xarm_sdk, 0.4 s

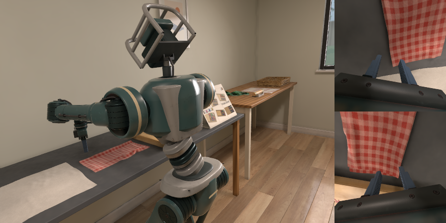R 530 -119 866, -4 -2 -100, 91 41 -4, 44. L 568 146 866, -6 1 -100, -92 40 6, 44. Base. Camera -569 630 1336, 68 -69 -25, -73 -68 -8
right.set_servo_cartesian([530.1, -119.4, 865.6, -177.7, 0.1, 114.0])
right.set_gripper_position(337)
left.set_servo_cartesian([567.7, 145.7, 866.5, 176.7, -0.9, -113.3])
left.set_gripper_position(343)
base.move(0.0, 0.0, 0.0)

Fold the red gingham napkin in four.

right.set_servo_cartesian([499.3, -104.6, 867.3, -178.6, 0.8, 129.3])
left.set_servo_cartesian([562.6, 124.3, 869.0, 177.5, -1.4, -128.7])
